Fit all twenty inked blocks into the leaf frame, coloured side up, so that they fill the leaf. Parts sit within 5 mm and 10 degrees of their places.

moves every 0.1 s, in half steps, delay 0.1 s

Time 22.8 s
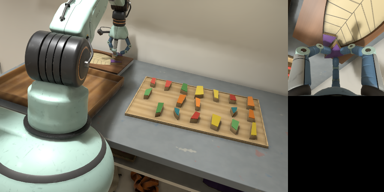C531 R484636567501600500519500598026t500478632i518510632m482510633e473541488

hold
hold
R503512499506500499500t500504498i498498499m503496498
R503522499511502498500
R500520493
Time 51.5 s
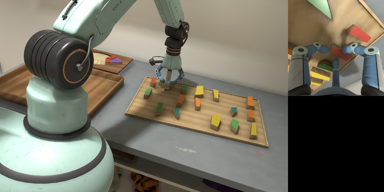C531 R543645514499600499517501599035t500474632i522513633m478513633e505522466

Rt500503500i495497500m504497500
Rt500503500i495497500m504497500
Rt500503500i495497500m504497500
Rt500504501i499500500m501500500
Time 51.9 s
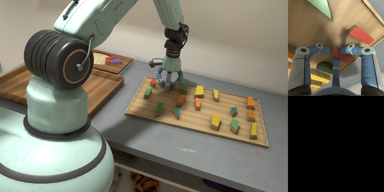C531 R543647514500600499517501599025t500478632i517509633m482510633e505523466

Rt500504500m500501499
Rt500500499i496498497m504499498
Rt500501497i493496495m507496496
Rt500501498i492495495m508496496
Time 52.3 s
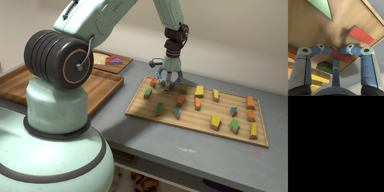C531 R543647514500600499517501599023t500480632i517509633m482509633e505523466

Ri492497496
Rm507498497
hold
R500492500
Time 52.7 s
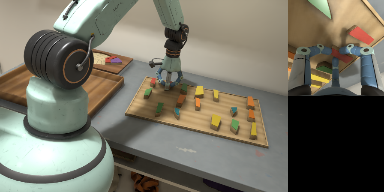C531 R543647514500600499517501599023t500479632i517508633m482508633e505523466

R500482500m507499497
R500470500
R499462502m508499496
R485462511500502500500
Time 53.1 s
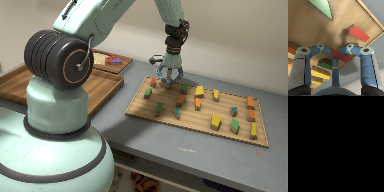C531 R543641514500600499517501599023t500480632i516508633m482508633e504519464

R467466526500506500500
R446456543500510500500
R429450553500514500500
R417464564500518500500
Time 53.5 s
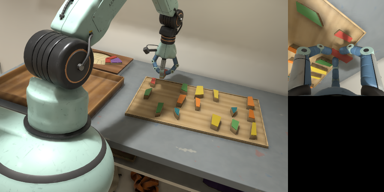C531 R532632523500600499524500597023t500480632i517508633m482508633e497515465

R412488568499518502500
R409500571499518502500i492498496
R409502571500518500500
R409500568500518500500
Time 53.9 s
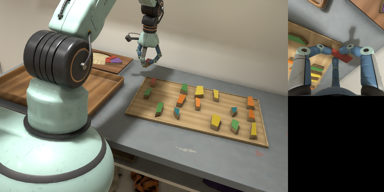C531 R513630538500600499537501593023t500480632i516508633m482508633e487518472

R408500570502518501500m508499496
R409500571502518501500
R408500570500518500500
R408500570500520500500
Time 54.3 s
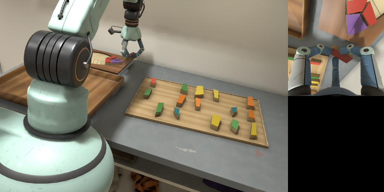C531 R493630553501600498549501587023t500480632i517508633m482509633e478525480

R412502568502518501500
R418506562502516501500
R428510555502514501500
R447516541502510501500
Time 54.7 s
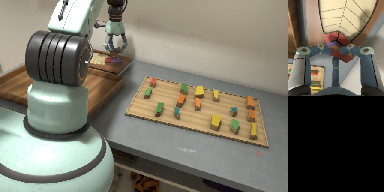C531 R476631566500600498560501580023t500480632i517508633m482509633e469537487

R463522528500508500500m508500496
R480522515
R493518507502502501500
R499512502t500501500i491498495
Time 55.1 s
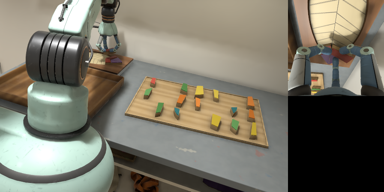C531 R470635571500600498563501578023t500480632i517509634m482509633e466545489

R500510500
hold
hold
hold
